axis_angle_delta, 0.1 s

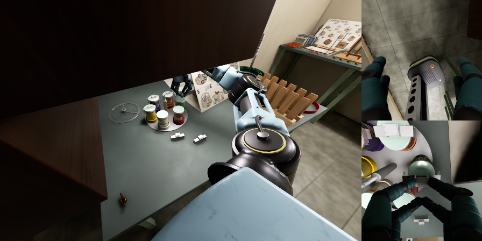R 485 -471 139, 0 0 -100, -38 -93 0, 16, tips 18 -16 130, 19 16 131, -19 6 128, -19 -5 128. L 203 498 132, 0 0 -100, 87 -50 0, 112, tips 19 66 131, 19 -66 131, -19 -66 131, -19 66 131. Base. Head -47 46. Camera 106 -59 515, 47 -51 -72, -73 -68 0

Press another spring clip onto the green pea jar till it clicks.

right position: 0.1 0.1 -1.4; rotation: 0.00 -0.13 -0.99 0.1; gripper: 0.1; thumb: 0.0 1.3 -0.6; index: 0.0 -2.2 -1.0; middle: 0.0 -1.2 -0.6; ring: 0.0 1.2 -0.7
left rotation: -0.09 -1.00 0.00 0.1
base: 0.0 0.0 0.0
head: 0.1 0.0
